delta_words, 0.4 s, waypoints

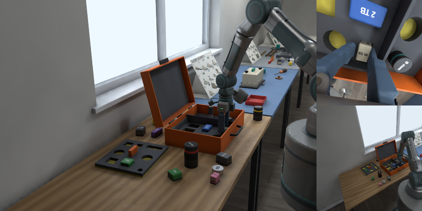R 314 638 1488, 0 100 1, 48 -1 88, 37. Base. Camera 685, -1 32 95, 100 3 0

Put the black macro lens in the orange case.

R right 10 up 62 away 11 ccw 6
